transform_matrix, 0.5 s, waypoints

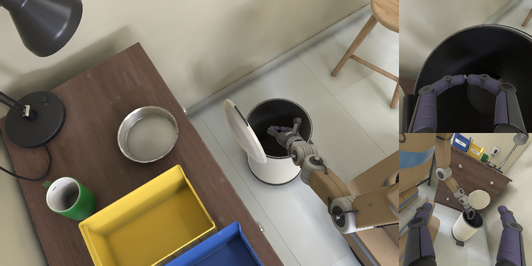R 277 -93 739, 5 97 -23, 92 5 39, 126, tips 0 -74 146, 0 74 147. L 532 281 334, 76 -14 -64, -45 -82 -36, 3, tips 0 11 130, 0 -9 131. Camera 61 676 1642, 43 -9 -90, -49 -86 -15
right matrix: -0.391 0.919 0.051 0.277 0.233 0.045 0.972 -0.093 0.890 0.392 -0.231 0.739; gripper: 0.126; thumb: 0.000 -0.074 0.146; index: 0.000 0.074 0.147
left matrix: 0.471 -0.451 0.759 0.532 -0.560 -0.817 -0.138 0.281 0.682 -0.360 -0.637 0.334; gripper: 0.003; thumb: 0.000 0.011 0.130; index: 0.000 -0.009 0.131

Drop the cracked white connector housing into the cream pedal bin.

right matrix: -0.391 0.919 0.050 0.277 0.232 0.045 0.972 -0.093 0.891 0.391 -0.230 0.738
left matrix: 0.474 -0.468 0.746 0.532 -0.566 -0.811 -0.149 0.278 0.675 -0.351 -0.649 0.328; gripper: 0.016; thumb: 0.000 0.017 0.130; index: 0.000 -0.016 0.131
